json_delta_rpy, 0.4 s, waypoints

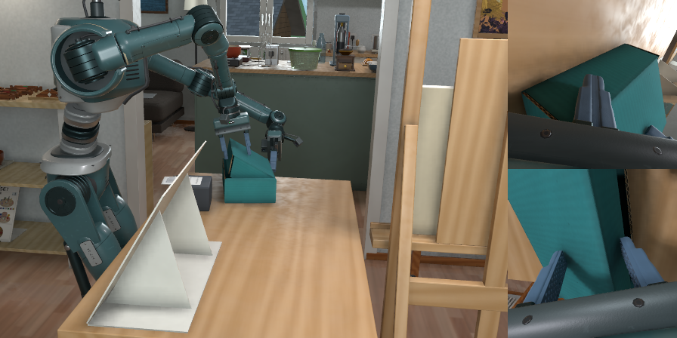R 427 88 128, 20 1 -98, -98 -5 -20, 63. L 546 167 57, -9 -79 -61, -8 -60 80, 0. Base. Camera 414 -1687 590, 4 96 -28, 100 -3 2

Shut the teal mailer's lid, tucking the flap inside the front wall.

{"right": {"position": {"x": -5.6, "y": -0.7, "z": -14.5}, "rotation": {"roll": 0.0, "pitch": -0.2, "yaw": 0.1}, "grip": 0.59}, "left": {"position": {"x": 0.1, "y": -0.3, "z": -0.4}, "rotation": {"roll": 0.0, "pitch": 0.1, "yaw": -0.1}}}
